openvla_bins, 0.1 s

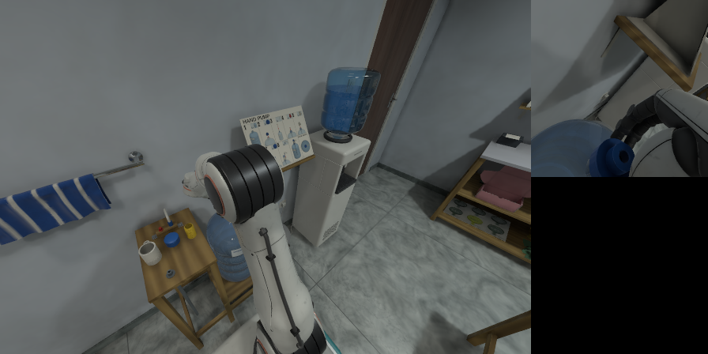R -182 161 876, 0 80 59, 59 -48 65, 58, tips 21 27 176, 34 107 178, 9 106 177, -14 61 79, -31 59 72. Base. Camera 698, 0 -80 -60

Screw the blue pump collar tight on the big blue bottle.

128 128 128 129 159 151 80 128 128 128 128 128 128 128 128 128 128 128 128 128 128 128 128 128 128
